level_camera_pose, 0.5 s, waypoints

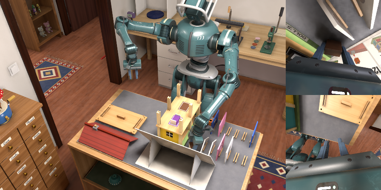R -134 1133 1515, 0 100 0, -100 0 0, 30. L 206 1379 1121, -20 98 -1, 7 0 -100, 51. Base. Camera 1419, -4 65 76, 100 6 0
R467783629500600500400500500030 L551845530480598499507500400051 B500500500

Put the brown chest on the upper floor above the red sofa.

L552841530480598499506500400039
